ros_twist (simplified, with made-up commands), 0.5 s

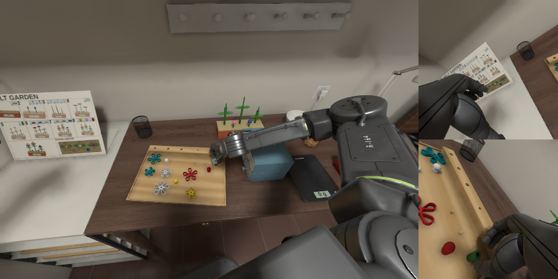R 491 -201 61, 0 -1 -100, 99 10 0, 27, tips 13 19 105, 20 59 105, 5 59 105, -8 34 56, -18 33 50. L 459 336 353, 0 0 -100, -100 0 0, 81, tips 13 10 103, 18 -89 104, 3 -90 105, -11 -90 102, -24 -88 86. Base. Head -21 46. Camera 128 -28 593, 65 -25 -72, -35 -93 0

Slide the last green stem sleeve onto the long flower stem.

right_twist: {linear: {x: -0.001, y: 0.001, z: -0.043}, angular: {x: 0.00, y: 0.00, z: 0.00}}
right_gripper: {position: 0.027}
right_thumb: {thumb_x: 0.000, thumb_y: 0.000, thumb_z: 0.000}
right_index: {index_x: 0.000, index_y: 0.000, index_z: 0.000}
right_middle: {middle_x: 0.000, middle_y: 0.000, middle_z: 0.000}
right_ring: {ring_x: 0.000, ring_y: 0.000, ring_z: 0.000}
right_little: {little_x: 0.000, little_y: 0.000, little_z: 0.000}
left_twist: {linear: {x: 0.000, y: 0.000, z: 0.000}, angular: {x: 0.00, y: 0.00, z: 0.00}}
left_gripper: {position: 0.081}
left_thumb: {thumb_x: 0.000, thumb_y: 0.000, thumb_z: 0.000}
left_index: {index_x: 0.000, index_y: 0.000, index_z: 0.000}
left_middle: {middle_x: 0.000, middle_y: 0.000, middle_z: 0.000}
left_ring: {ring_x: 0.000, ring_y: 0.000, ring_z: 0.000}
left_little: {little_x: 0.000, little_y: 0.000, little_z: 0.000}
cmd_vel: {linear: {x: 0.000, y: 0.000}, angular: {z: 0.000}}
head: {pan: 0.00, tilt: 0.00}
